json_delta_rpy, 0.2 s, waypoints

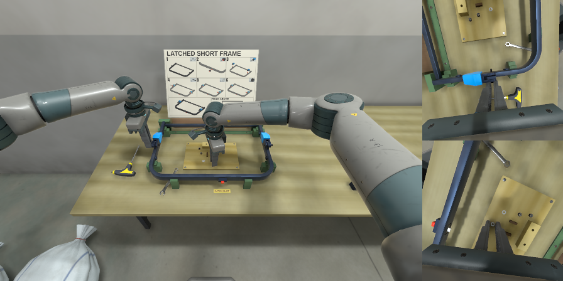R 617 -11 19, 0 0 -100, 97 26 0, 16. L 659 271 90, 0 -1 -100, -100 -1 0, 7. Base. Head 0 45. Camera 139 1 637, 70 0 -71, 0 -100 0

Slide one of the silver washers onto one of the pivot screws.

{"right": {"position": {"x": 0.2, "y": 0.7, "z": -4.9}, "rotation": {"roll": 0.0, "pitch": -0.1, "yaw": 0.0}}, "left": {"position": {"x": -0.6, "y": 0.1, "z": -0.4}, "rotation": {"roll": 0.1, "pitch": 0.2, "yaw": -0.2}, "grip": 0.00}}
